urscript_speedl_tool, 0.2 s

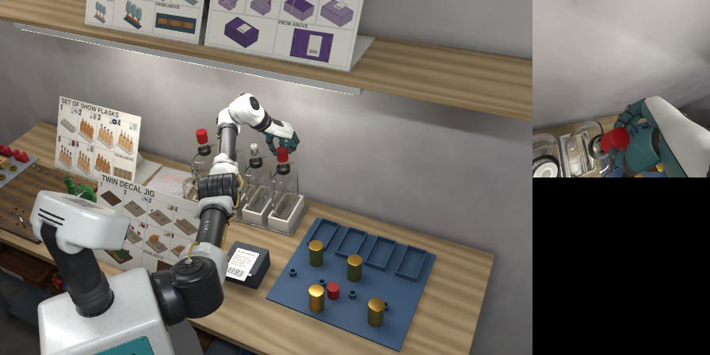R -31 1023 1332, 0 100 0, 95 0 31, 28, tips 14 25 124, 24 67 125, 6 69 125, -10 42 56, -22 42 51. Base. Camera 1328, -5 65 76, 100 8 0

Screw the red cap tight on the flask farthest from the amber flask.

speedl(in_tool([0.000, 0.000, 0.000, 0.00, 0.00, 0.00]), a=5)
rq_move(221)
set_thumb([0.000, 0.000, 0.000])
set_index([0.000, 0.000, 0.000])
set_middle([0.000, 0.000, 0.000])
set_ring([0.000, 0.000, 0.000])
set_little([0.000, 0.000, 0.000])
set_base([0.000, 0.000, 0.00])
